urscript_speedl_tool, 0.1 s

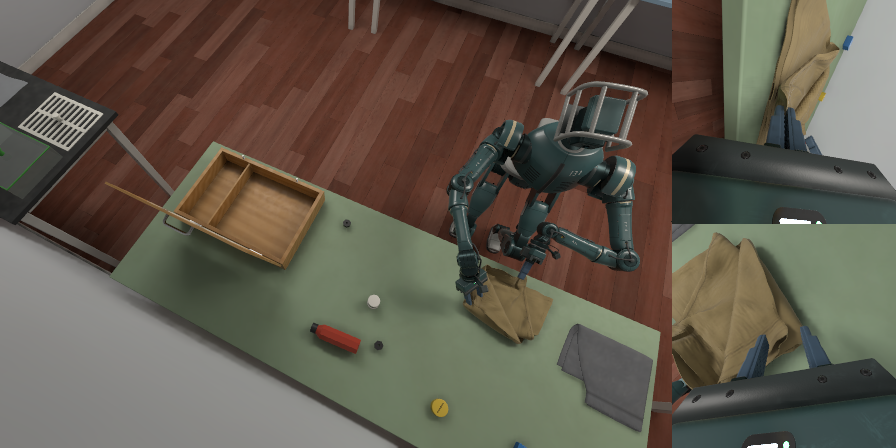R 513 1357 286, 32 82 -47, -83 1 -55, 45. L 731 1394 381, -42 50 -76, -20 -87 -46, 3. Base. Camera 2235, -1 91 40, 100 1 0

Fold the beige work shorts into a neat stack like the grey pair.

speedl(in_tool([-0.008, -0.001, 0.049, -0.04, 0.06, -0.04]), a=5) # right
rq_move(157) # right
speedl(in_tool([0.009, -0.018, -0.022, -0.15, 0.04, 0.03]), a=5) # left
rq_move(247) # left
set_base([0.000, 0.000, 0.00])
